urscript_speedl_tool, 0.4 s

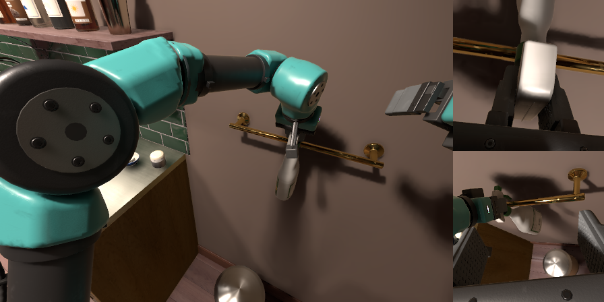R 307 143 285, 5 47 88, 92 32 -22, 94. L 192 294 490, 27 84 47, -87 0 49, 24. Camera 607, 0 59 81, 100 0 0

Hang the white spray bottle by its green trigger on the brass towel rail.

speedl(in_tool([0.000, 0.000, 0.000, 0.00, 0.00, 0.00]), a=5) # right
rq_move(0) # right
speedl(in_tool([0.018, 0.000, 0.039, 0.00, 0.00, 0.00]), a=5) # left
rq_move(206) # left
